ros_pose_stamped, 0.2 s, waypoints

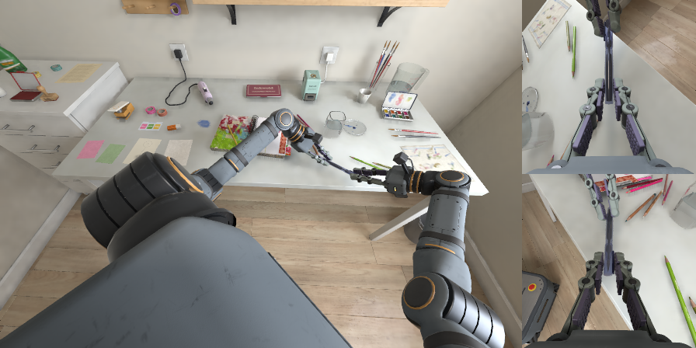R 602 106 65, -12 84 -53, 98 17 5, 15. L 577 223 63, 42 -67 -61, -89 -17 -43, 12. Camera 103 55 592, 39 43 -82, 74 -67 0
right_pose: {position: {x: 0.6022, y: 0.1064, z: 0.0653}, orientation: {x: -0.553, y: -0.678, z: -0.328, w: 0.355}}
right_gripper: {position: 0.0151}
left_pose: {position: {x: 0.5771, y: 0.2228, z: 0.0633}, orientation: {x: 0.632, y: -0.637, z: 0.430, w: 0.095}}
left_gripper: {position: 0.0121}

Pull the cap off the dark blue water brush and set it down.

right_pose: {position: {x: 0.6027, y: 0.1016, z: 0.0658}, orientation: {x: -0.563, y: -0.671, z: -0.332, w: 0.351}}
right_gripper: {position: 0.0000}
left_pose: {position: {x: 0.5766, y: 0.2277, z: 0.0639}, orientation: {x: 0.632, y: -0.637, z: 0.430, w: 0.095}}
left_gripper: {position: 0.0003}
